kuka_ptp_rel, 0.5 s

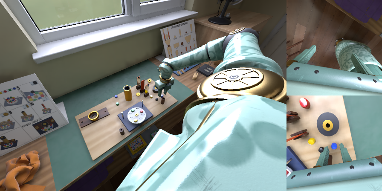R joints 69 89 -98 99 -114 62 17, 332 -531 765, 0 0 -100, -37 -93 0, 34. L joints -19 6 8 122 47 -116 35, 243 297 673, 0 0 -100, 0 -100 0, 110. Torso joints 294. Base. Head -52 49. Camera 131 -62 1325, 40 -52 -76, -79 -61 0

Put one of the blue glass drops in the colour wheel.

R: PTP_REL {A1 -1.11, A2 -1.36, A3 -0.55, A4 -1.65, A5 0.61, A6 -2.03, A7 0.53}
